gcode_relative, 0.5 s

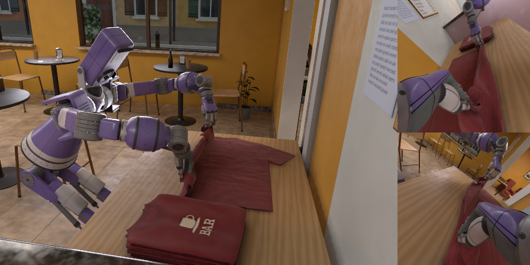R 580 -227 82, 0 0 -100, 5 100 0, 0, tips 14 38 125, 20 52 126, 5 53 126, -13 48 122. L 613 183 146, 0 0 -100, -49 87 0, 0, tips 15 -38 125, 22 -52 126, 4 -49 125, -12 -47 122. Base. Camera 831 -1323 698, -16 92 -36, 98 18 3

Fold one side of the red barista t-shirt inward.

T1 G91 G1 X25.9 Y0.2 Z-19.8 A0.2 B-0.3 C-0.9 S0.0
T2 G91 G1 X54.6 Y-0.7 Z-42.3 A0.0 B-0.2 C-0.1 S0.6
